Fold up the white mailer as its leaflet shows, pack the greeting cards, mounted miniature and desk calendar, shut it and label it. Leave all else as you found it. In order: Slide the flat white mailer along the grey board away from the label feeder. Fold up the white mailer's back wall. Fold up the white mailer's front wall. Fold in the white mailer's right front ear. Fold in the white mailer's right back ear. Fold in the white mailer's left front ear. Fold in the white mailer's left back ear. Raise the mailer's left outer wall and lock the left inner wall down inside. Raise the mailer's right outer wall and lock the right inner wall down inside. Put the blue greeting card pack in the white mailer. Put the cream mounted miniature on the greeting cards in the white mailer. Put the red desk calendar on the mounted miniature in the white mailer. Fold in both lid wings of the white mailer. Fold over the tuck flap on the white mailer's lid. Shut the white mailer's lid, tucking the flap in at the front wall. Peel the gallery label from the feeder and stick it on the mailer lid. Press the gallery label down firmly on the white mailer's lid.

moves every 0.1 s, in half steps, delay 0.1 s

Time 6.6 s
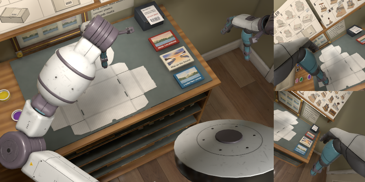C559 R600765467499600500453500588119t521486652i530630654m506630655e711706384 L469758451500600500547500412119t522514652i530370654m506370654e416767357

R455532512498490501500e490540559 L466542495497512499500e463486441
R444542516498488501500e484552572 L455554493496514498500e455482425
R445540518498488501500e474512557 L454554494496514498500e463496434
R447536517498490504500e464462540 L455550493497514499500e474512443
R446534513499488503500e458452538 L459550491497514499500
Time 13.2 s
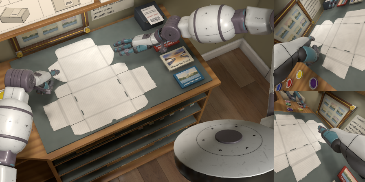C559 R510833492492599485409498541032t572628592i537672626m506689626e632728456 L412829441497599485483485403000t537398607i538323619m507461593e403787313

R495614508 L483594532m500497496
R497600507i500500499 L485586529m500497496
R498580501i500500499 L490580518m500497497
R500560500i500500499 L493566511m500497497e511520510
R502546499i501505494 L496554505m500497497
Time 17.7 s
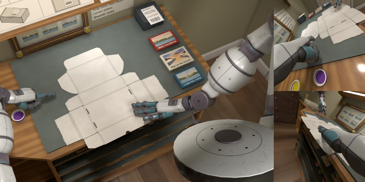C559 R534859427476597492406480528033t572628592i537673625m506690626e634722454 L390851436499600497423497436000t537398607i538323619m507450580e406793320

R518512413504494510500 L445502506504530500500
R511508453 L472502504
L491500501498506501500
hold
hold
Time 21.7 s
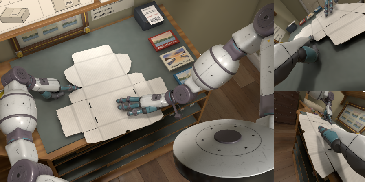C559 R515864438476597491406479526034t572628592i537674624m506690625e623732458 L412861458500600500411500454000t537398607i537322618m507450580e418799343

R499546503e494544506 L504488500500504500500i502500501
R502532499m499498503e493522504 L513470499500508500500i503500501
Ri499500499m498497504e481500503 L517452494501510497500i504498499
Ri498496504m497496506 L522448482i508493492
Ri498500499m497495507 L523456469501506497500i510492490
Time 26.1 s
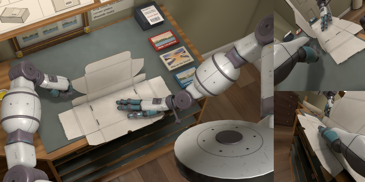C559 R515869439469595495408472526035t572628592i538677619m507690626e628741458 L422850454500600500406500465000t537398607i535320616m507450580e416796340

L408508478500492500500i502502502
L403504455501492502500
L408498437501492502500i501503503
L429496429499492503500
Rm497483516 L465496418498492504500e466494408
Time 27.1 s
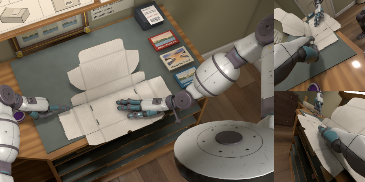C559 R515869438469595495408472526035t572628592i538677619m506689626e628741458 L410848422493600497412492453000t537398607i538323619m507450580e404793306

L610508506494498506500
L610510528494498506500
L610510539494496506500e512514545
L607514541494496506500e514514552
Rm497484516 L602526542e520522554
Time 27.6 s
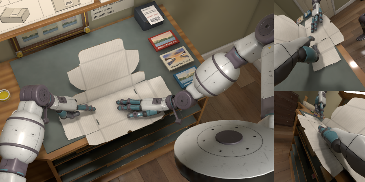C559 R515869438469595495408472525035t572628592i538677619m506690626e628741458 L435850426487599493414485451000t537398607i538323619m507450580e405796309

R503516498 L591536539498498501500
R516498495492504484500 L557540526
R529478489492508484500 L521536510500500500500
R538464478494510487500m497485514 L498530501
R545464467496510490500m498485513e505440490 L499528498
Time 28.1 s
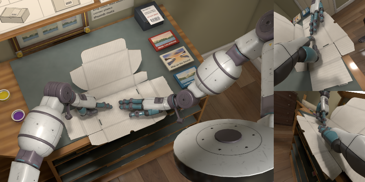C559 R518866437472596494408475529032t572628592i538677619m505683633e628736458 L450858432485598491415482451000t537398607i538323619m507450580e410801319

R551474449498506497500e518462491 L499530498
R554486432500504500500m501499501e533490493 L502534499i499503504
R556500417500502504500m502511490e537516495 L502534499i499504506
R554504414502500506500m502514488e544532495 Li499504506
R551512413503498508500m502511490e538546497 Li500507509
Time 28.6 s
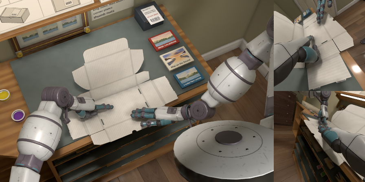C559 R533861419470595497410473533031t572628592i538677619m505682634e637732455 L450861433490599494414489450000t537398607i538318613m507450580e411804316

R549526410500500507500m501508492e534570497 Li499511513
R541532415501500509500e529580498 Li500511513
R536542423503500508500e521588499 Li501511513
R524552445502498506500m500500499 Li501511513
R513558468 Li501511513
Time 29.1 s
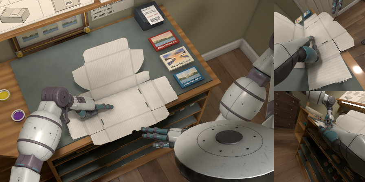C559 R542868400464593499411466532035t572628592i538677619m506690626e643748455 L451861433491599495414490450000t537398607i538319615m507450580e411804316

R504564491 Li500510512
R500562500e450538510 Li500508509
R499540503e448516512 Li500504505
R498516504500500500500e469502508 Li500499499
Li500495494
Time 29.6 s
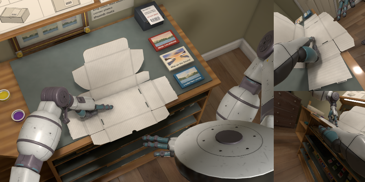C559 R543881397463593498412466532035t572628592i538677619m506689626e636760457 L451861433492600495414490450000t537398607i539320616m507450580e411804316

Li499496494
Li499497494
Li500499498
Li500501502
Li501503504
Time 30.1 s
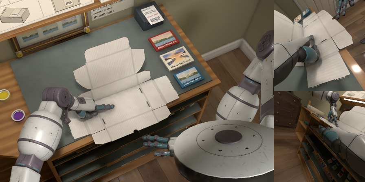C559 R543881398463593498412466532035t572628592i538677619m506689626e635760457 L450862432489599493414487450000t537398607i538314607m507450580e411804317

R500500512 Li502506509
R500496531 Li502510514
R500492545500502500500 Li502510514
R498490546 Li502510514
R500484538499502498500 Li501511514
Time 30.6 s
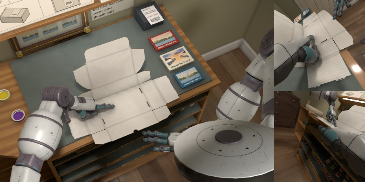C559 R543880404463593499412466532035t572628592i538677619m506689626e637757457 L451862433489599493414488450000t537398607i539315609m507450580e411804317

R498470527498500497500
R498458515498500494500 Li500511514
R499452510497500492500 Li499511513
R498448508496500490500m499503497 Li499511513
R496446512496500490500m499504496 Li499511513
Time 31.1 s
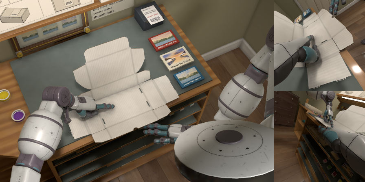C559 R544871409468595497410470533033t572628592i538677619m507686629e639745456 L451862433490599494414488450000t537398607i538316611m507450580e411804317

R490446518496502490500m498505494 Li499511513
R489448524496502490500m499504495
R486452530498500489500m498504495e493426488 Li500511513e502498511
R483456537498500489500m499506493e505436485 Li501511513
R481462541496500490500m499507492e500442486 Li502511513
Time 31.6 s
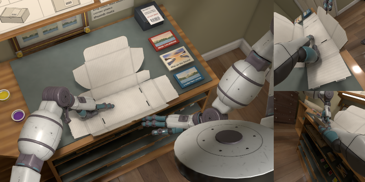C559 R542858414478597493408481534033t572628592i538677619m507686630e637722454 L451862433490599494414489450000t537398607i537317611m507450580e411804317

R478468544496500490500e483442487 Li504510513
R476478548497500488500m498507491e466440491 Li506510512
R474484552497502488500m497507491e457448492 Li508510512
R474496552497502488500m497507490 Li509512514
R478508547496502490500m496508491 Li510512513
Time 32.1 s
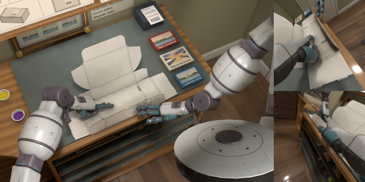C559 R538853425488599489406492534035t572628592i538677619m508689626e628709452 L451862433490599493415488449000t537398607i538317611m507450580e411804317

R483518537497502492500m495506493
R489526524m495503496 Li509512513
R494530513m494503496 Li508511513
R496534509498504497500m494502497 Li506511512
R496530509m493501498 Li505510512
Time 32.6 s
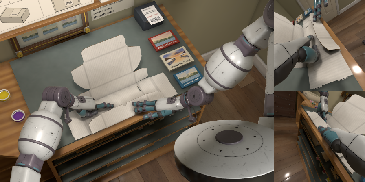C559 R536857430489599490406493533038t572628592i538677619m509696618e625711453 L451862433490599493416488448000t537398607i540317612m507450580e411804317

Rm492498502 Li503511513
Rm490496504 Li502510512
R494514506m489496505
Rm489496504 Li502511513
Rm488495504
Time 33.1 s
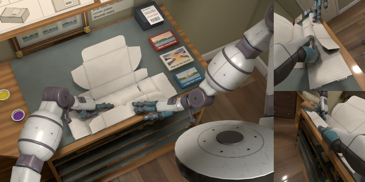C559 R535859430486599491406490533038t572628592i538677619m510696618e628715454 L451862433490599494415488448000t537398607i538317612m507450580e411804317

Rm488495504
Rm487494505 Li504511513
Rm487492507 Li505512513
R497514507491504486500m487491509 Li506512513
Rm487490511 Li507512513
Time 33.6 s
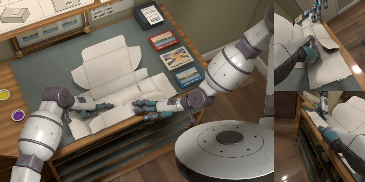C559 R535859430486599492406490533038t572628592i538677619m508696615e628715454 L451862433490599494415488449000t537398607i537318612m507450580e411804317

Rm488489512 Li508510512
Rm488488514 Li508509510
R497514507m488487515 Li508508510
Rm488487516
Rm488486516
Li506511513
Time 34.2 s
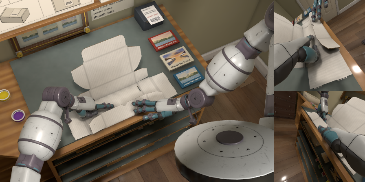C559 R535858430486599492406489532038t572628592i538677619m507695618e628715454 L451862433490599493416488448000t537398607i539316611m507450580e411804317

R501504509490502485500m488486515 Li505511514
R506486513491498486500m488486516 Li504511513
R511476507492498491500m488486515 Li503511513
R516478492492500495500m490485515 Li502511513
R522490474496502500500e533498493
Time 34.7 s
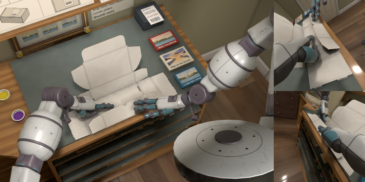C559 R537854430486599491405489528032t572628592i538677619m498683632e633711451 L451862433490599494415488448000t537398607i539317612m507450580e411804317

R522500460499502506500m498492508e541520498 Li501511513
R524510452500502507500m501493506 Li501511513
R525514453500502507500m502502499
R528506470494506506500m505509492 Li502511513
R533492493489512505500m508513488 Li503511513
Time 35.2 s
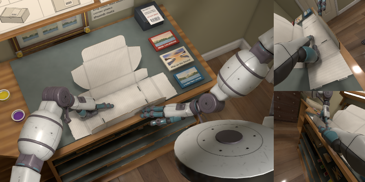C559 R543854420480597491406483530030t572628592i538677619m499679637e644719451 L451862433490599494415489449000t537398607i538317612m507450580e411804317

R536468527483518506500m507510489e594494462 Li504511513
R539452554477522508500m504503497e594470450
R539444572474526507500m501504495e600466441
R539442577473528505500m500504495e595476437 Li505512513
R541442576472528504500m500503497e596486435
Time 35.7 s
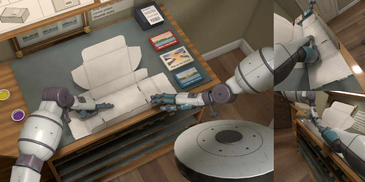C559 R552843432470593477415485551035t572628592i538677619m506689626e669714438 L451862433490599494415489449000t537398607i538317612m507450580e411804317

R541442576473528505500m500501499e585494437
R530456555479520504500 Li505511513
R514480526489510502500m500499501 Li504510512
Li504509511
Li504510512
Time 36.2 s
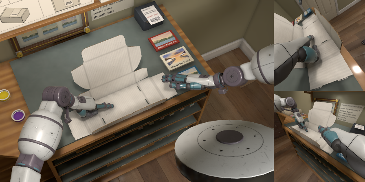C559 R559833443464588468424491564035t572628592i538677619m506690626e683714428 L451862433490599494415488449000t537398607i539317612m507450580e411804317

Li503511513
hold
Rt501500500i500500501
R498500501t515489506i498493508m500496504 Li502511513
Rt528458527i496484517m500485514 Li502511513
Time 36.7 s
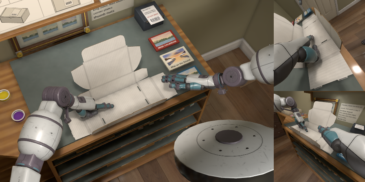C559 R559834443464588469424491564035t573627592i538677620m506689626e682714428 L451862433490599494415488449000t537398607i538317612m507450580e411804317

Rt514422548i494466527m500468522
Rt470395555i495466524m500453523
Rt430402536m500460513
Rt434434513i498483508m500475506
Rt466469499m500489501 Li503511513
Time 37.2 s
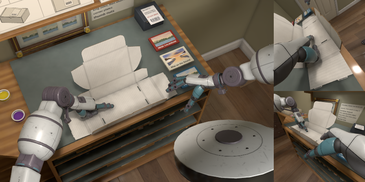C559 R558833443464588469424491564108t548508656i531636651m506637653e682714428 L451862433490599494415488449000t537398607i538317612m507450580e411804317

Rt491486497
Rt493494498 Li504511513
hold
Re489488505
R499502503
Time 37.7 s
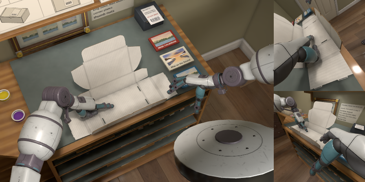C559 R558833443464588469424491564119t522486652i530630654m506630654e682714428 L451862433490599494415488449000t537398607i538317612m507450580e411804317

hold
Re483482506
hold
Re470468509
hold
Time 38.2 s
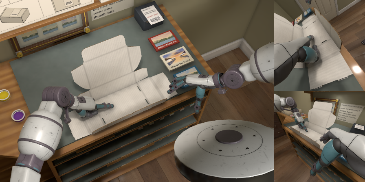C559 R558834443464588469424491564119t522486652i530630654m506630654e679710429 L451862433490599494415489449000t537398607i538317612m507450580e411804317

Re456458513
R498504508497504502500t500503501i500494501m499496500e464474514
R492510529488512510500t500507501i500491501m500493500e504522510
R489520547479522516500t500510501i500489500m500490500e536572505 Li504511513
R490522556475526521500t500511501i500490500m500489501e530572510
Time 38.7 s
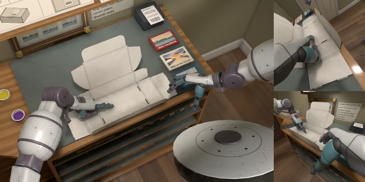C559 R557834446458584466427492568111t522491653i530622655m506625654e673707432 L451862433490599494415489449000t537398607i538317612m507450580e411804317

R489522557474526523500t499510500i500490500m500489500e500550519
R485520555474524523500t499510500i500490500m500489500
R484524550475524521500t500511500i500489500m500489500 Li503511513
R484522546477524519500t500511500i500489500m500489500
R483530530480522517500t500511500i500489500m500489500 Li502511513
